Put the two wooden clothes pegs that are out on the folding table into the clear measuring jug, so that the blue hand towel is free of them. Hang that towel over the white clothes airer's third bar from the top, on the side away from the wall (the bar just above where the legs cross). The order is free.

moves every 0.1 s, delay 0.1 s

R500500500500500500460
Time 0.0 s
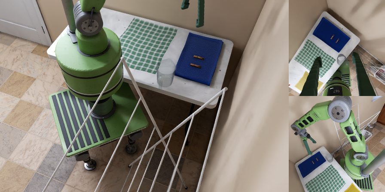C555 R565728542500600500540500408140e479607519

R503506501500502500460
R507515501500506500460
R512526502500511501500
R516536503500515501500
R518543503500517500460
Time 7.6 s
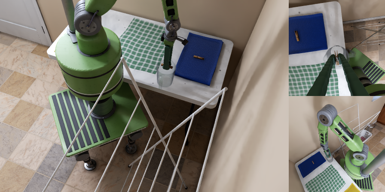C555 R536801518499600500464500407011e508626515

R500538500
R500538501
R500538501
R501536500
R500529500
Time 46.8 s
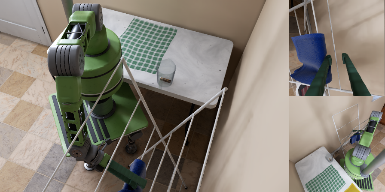C555 R496804343575559470555419478050e434667407

R502491499498500496500
R500487500498500494500
R497485501498500494500
R489484504498500494500
R482483507498500495500
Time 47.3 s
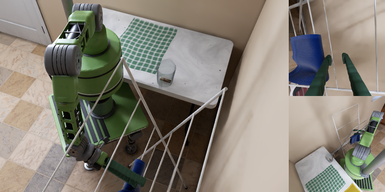C555 R496798343580551468548414481050e432667408

R472484511
R464486514
R459488516
R456488517501499501500
R455488518501499502500
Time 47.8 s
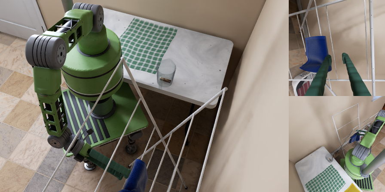C555 R477790351581548467545412482050e418661411

R455488518501499502500
R455488518
R455488517501499502500
R457489517
R461490516501499502500
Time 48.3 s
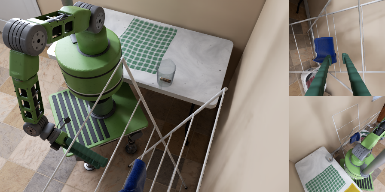C555 R452783361580551468548414482050e401652420

R469492512
R479494507
R490498503501500500500
hold
R500500500
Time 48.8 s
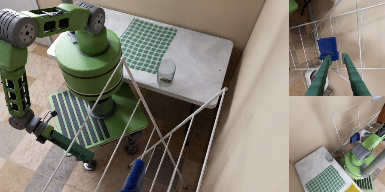C555 R440780366579553469549415481050e393649427

hold
hold
hold
hold
hold
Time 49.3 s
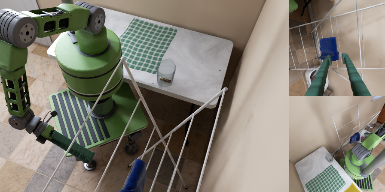C555 R440780366579553469549415481050e393648427

hold
hold
hold
hold
hold
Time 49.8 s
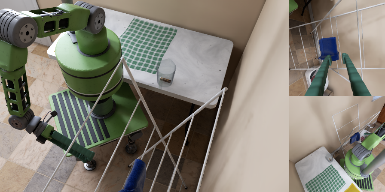C555 R440780366579553469549415481050e393648427

hold
hold
hold
hold
hold
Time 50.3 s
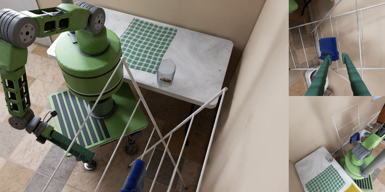C555 R440780366579553469549415481050e393648427

hold
hold
hold
hold
hold
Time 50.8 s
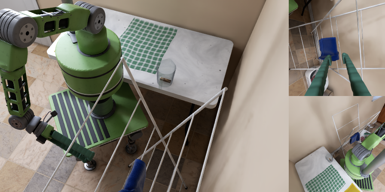C555 R440780366579553469549415481050e393648427

done
